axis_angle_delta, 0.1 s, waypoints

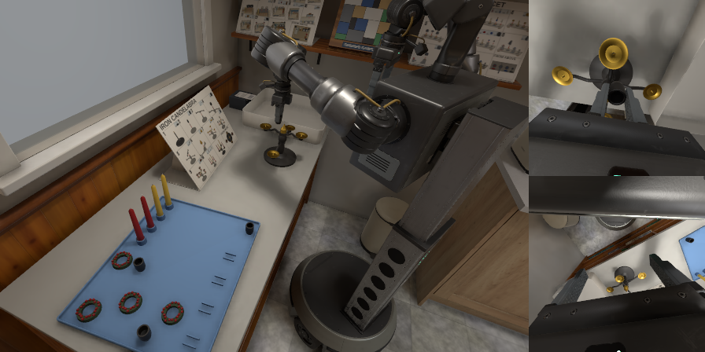R 210 14 462, 0 0 -100, -26 97 0, 110. L 574 90 201, 0 0 -100, 49 -87 0, 28. Base. Camera -224 837 766, 58 -50 -64, -61 -79 8

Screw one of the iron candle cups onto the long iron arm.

right position: 0.0 -0.1 0.0; rotation: -0.24 0.84 -0.49 0.6
left position: 1.7 -7.2 -0.6; rotation: -0.32 -0.94 -0.09 0.4; gripper: 1.9
base: 0.0 0.0 0.0
